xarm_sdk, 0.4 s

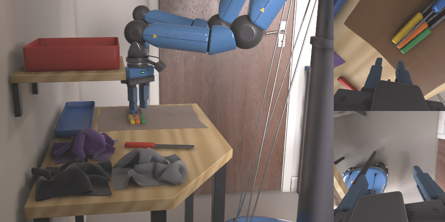R 508 -386 106, 0 0 -100, 0 -100 0, 94. L 559 93 73, 0 0 -100, -81 -58 0, 30. Base. Camera 638 1354 402, -13 -96 -27, -99 13 0
right.set_servo_cartesian([507.6, -386.4, 105.8, -180.0, 0.0, 0.0])
right.set_gripper_position(850)
left.set_servo_cartesian([559.2, 92.7, 73.5, 179.9, -0.2, -54.5])
left.set_gripper_position(272)
base.move(0.0, 0.0, 0.0)

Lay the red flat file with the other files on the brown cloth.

right.set_servo_cartesian([507.5, -386.5, 105.7, -180.0, 0.0, 0.0])
left.set_servo_cartesian([555.5, 160.3, 73.2, 179.8, -0.3, -38.7])
